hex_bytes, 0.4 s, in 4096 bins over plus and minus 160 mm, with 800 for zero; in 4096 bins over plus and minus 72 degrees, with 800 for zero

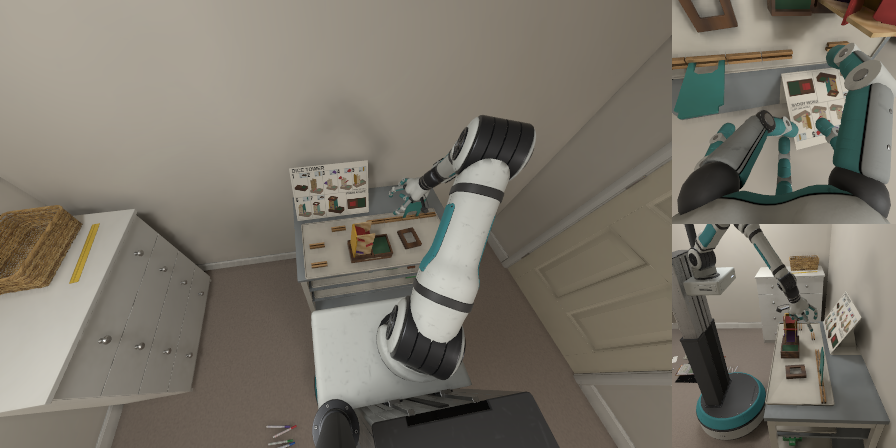R 297 756 671, -32 90 29, -65 -43 63, 65, tips 0 15 130, 76 -25 146, 31 43 147, -31 43 147, -76 -24 147. Base. Camera 1050, 0 82 58, 100 0 0

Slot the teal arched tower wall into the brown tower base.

2DB68C82A8166D9A6A969800800800800800800800800800800800800800800800800800800
